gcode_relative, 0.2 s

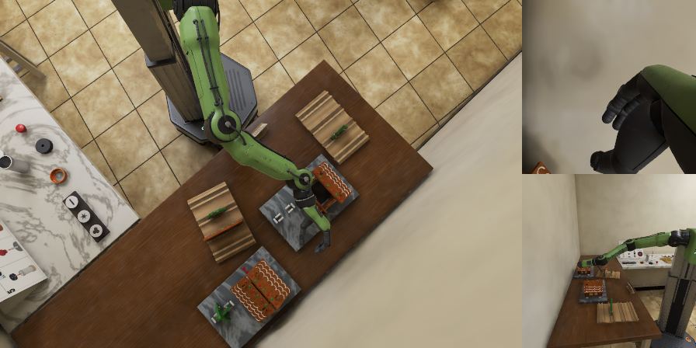R 264 -883 193, -47 -77 -43, 82 -56 11, 36, tips 15 21 124, 21 72 125, 4 72 125, -12 73 122. Base. Camera 115 -810 1397, 3 15 -99, 98 -21 0

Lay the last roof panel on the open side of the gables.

G91 G1 X-27.2 Y19.2 Z-19.3 A-0.2 B3.4 C-7.0 S35.9
